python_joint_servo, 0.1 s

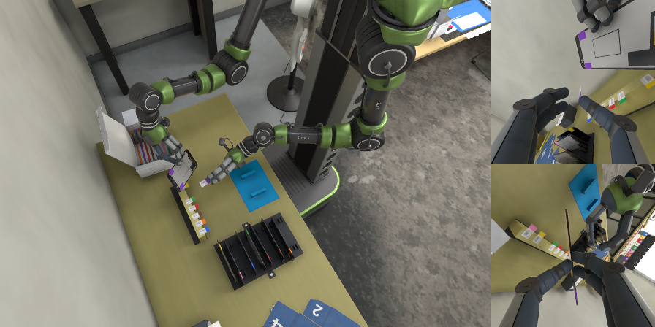R joints -9 23 91 13 -95 -117, 586 -12 1002, -21 70 -68, -67 41 62, 0, tips 0 -8 144, 12 5 146, -12 6 146. L joints -37 -18 108 -42 -41 85, 518 94 969, 96 26 7, 19 -45 -87, 14, tips 0 17 146, 12 -15 147, -12 -14 146. Torso joints 682. Base. Camera 673 537 1963, -25 -38 -89, -84 55 0
right.servo_j([-0.159, 0.400, 1.592, 0.233, -1.661, -2.046])
right.gripper.move(0.000)
right.move_thumb(0.000, -0.008, 0.144)
right.move_index(0.012, 0.005, 0.146)
right.move_middle(-0.012, 0.006, 0.146)
left.servo_j([-0.638, -0.323, 1.879, -0.734, -0.724, 1.477])
left.gripper.move(0.014)
left.move_thumb(0.000, 0.017, 0.146)
left.move_index(0.012, -0.015, 0.147)
left.move_middle(-0.012, -0.014, 0.146)
torso.move(0.682)
base.move(0.000, 0.000, 0.000)

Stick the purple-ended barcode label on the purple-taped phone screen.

right.servo_j([-0.213, 0.435, 1.504, 0.213, -1.595, -2.007])
right.move_thumb(0.000, 0.009, 0.135)
right.move_index(0.012, -0.010, 0.138)
right.move_middle(-0.012, -0.011, 0.137)
left.servo_j([-0.661, -0.372, 1.974, -0.820, -0.701, 1.729])
left.gripper.move(0.013)
left.move_thumb(0.000, 0.016, 0.146)
left.move_index(0.012, -0.014, 0.147)
left.move_middle(-0.012, -0.014, 0.147)
